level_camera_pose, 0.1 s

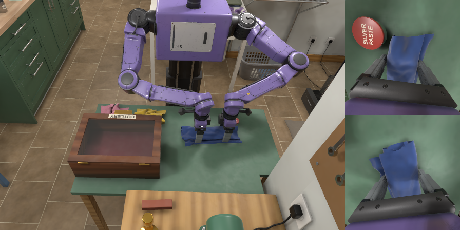R 157 914 730, 0 100 0, 0 0 100, 83. L 289 914 740, 0 100 0, 0 0 -100, 83. Base. Camera 931, 3 73 68, 100 -4 0
R539729432500600500500500600083 L572729435500600500500500400083 B500500500

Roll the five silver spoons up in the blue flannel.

R539729432500600500500500600080 L572728434500600500500500400080
